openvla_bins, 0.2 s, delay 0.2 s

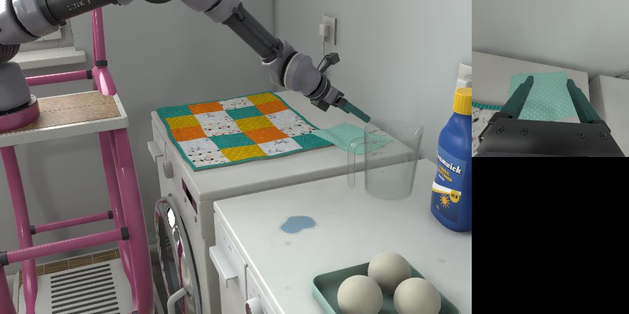R 313 -114 1432, 75 38 55, 42 36 -83, 70. Camera 1442, -4 -91 -42

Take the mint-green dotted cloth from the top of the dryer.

131 133 131 128 128 128 223
